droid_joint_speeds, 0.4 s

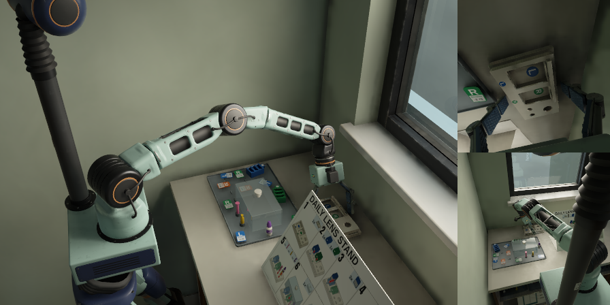R joints -24 80 -28 44 4 65 103, 689 41 19, 1 -42 -91, 100 2 0, 125. Torso joints 386. Base. Camera 63 -978 1110, 22 79 -58, 96 -29 -4

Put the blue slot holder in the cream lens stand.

[-0.03, -0.16, -0.01, 0.10, -0.02, 0.06, -0.05, 0.10, 0.000, 0.000, 0.000, 0.000]
